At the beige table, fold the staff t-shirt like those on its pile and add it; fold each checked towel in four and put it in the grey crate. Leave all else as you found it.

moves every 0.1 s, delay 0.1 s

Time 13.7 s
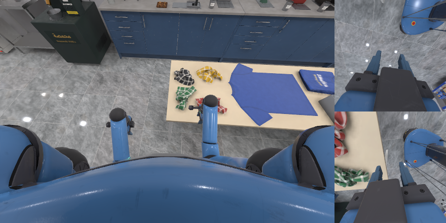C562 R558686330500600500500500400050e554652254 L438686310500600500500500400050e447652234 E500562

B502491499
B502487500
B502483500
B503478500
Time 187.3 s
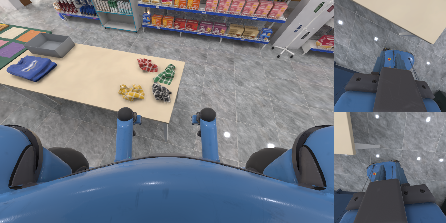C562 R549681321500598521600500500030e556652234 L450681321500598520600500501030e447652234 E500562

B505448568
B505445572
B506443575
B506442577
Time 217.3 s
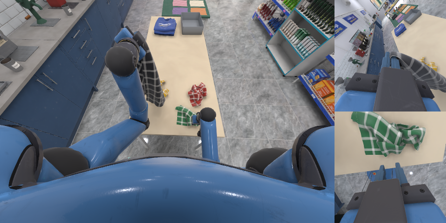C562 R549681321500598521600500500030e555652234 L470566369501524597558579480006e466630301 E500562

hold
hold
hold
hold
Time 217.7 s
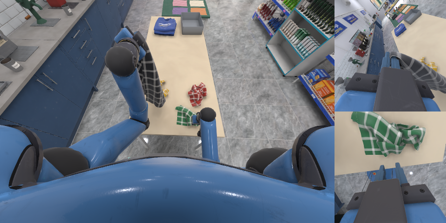C562 R549681321500598521600500500030e555652234 L470566369501524597558579480006e466630301 E500562

hold
hold
hold
hold
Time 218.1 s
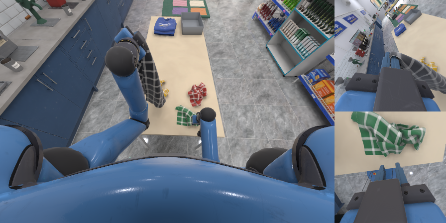C562 R549681321500598521600500500030e555652234 L470566369501524597558579480006e466630301 E500562

hold
hold
hold
hold
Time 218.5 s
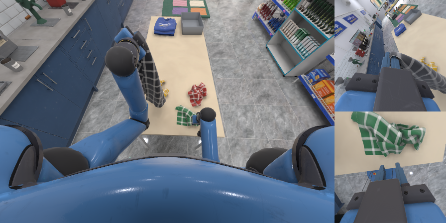C562 R549681321500598521600500500030e555652234 L470566369501524597558579480006e466630301 E500562

hold
hold
hold
hold
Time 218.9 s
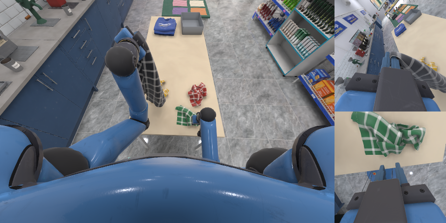C562 R549681321500598521600500500030e555652234 L470566369501524597558579480006e466630301 E500562

hold
hold
hold
hold
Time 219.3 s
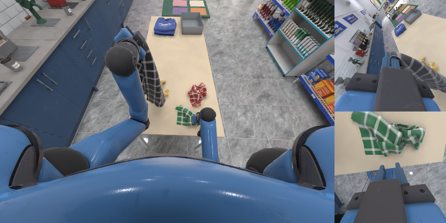C562 R549681321500598521600500500030e555652234 L470566369501524597558579480006e466630301 E500562

hold
hold
hold
hold
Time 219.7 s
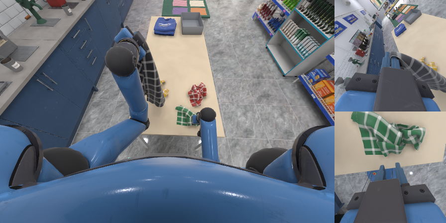C562 R549681321500598521600500500030e555652234 L470566369501524597558579480006e466630301 E500562

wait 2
B499497500
B498493500
B496488500
B495483499
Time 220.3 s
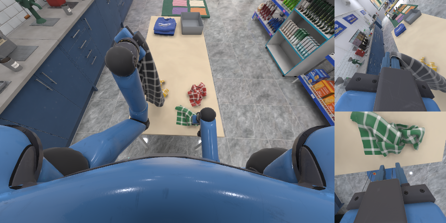C563 R550681321500598521600500500030e556652234 L470566369501524597559578480006e467630301 E500562

B493478499
B491473499
B490469499
B489466499
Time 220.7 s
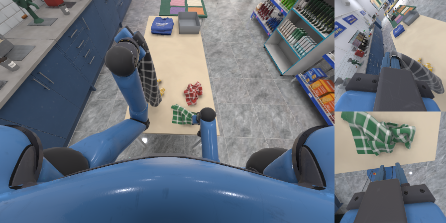C563 R549681321500598521600500500030e556652234 L470566369501524597559578480006e466630301 E500562

B488462499
B486458499
B486456498
B485454498
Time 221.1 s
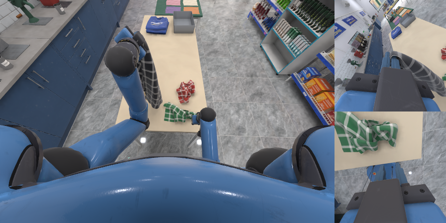C563 R550681321500598521600500500030e556652234 L470566369501524597559578480006e466630301 E500562

B484452499
B484451499
B484451498
B484450498
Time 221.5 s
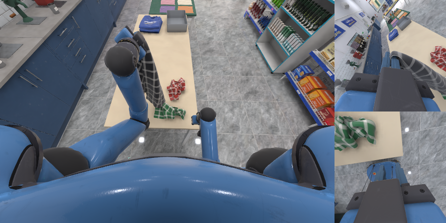C562 R549681321500598521600500500030e555652234 L470566369501524597558579480006e466630301 E500562

B484451499
B485452499
B485454498
B485455498
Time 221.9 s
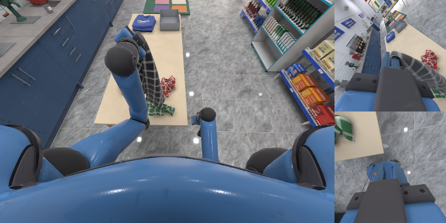C562 R549681321500598521600500500030e555652234 L470566369501524597558579480006e465630301 E500562

B486458499
B488461499
B489465499
B490469499
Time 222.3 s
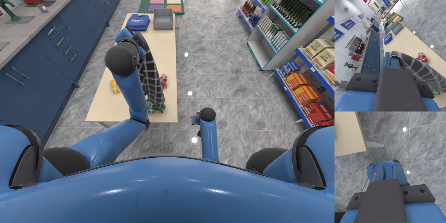C562 R549681321500598521600500500030e555652234 L470566369501524597558579480006e465631301 E500562

B491473499
B493477499
B494482499
B496488500
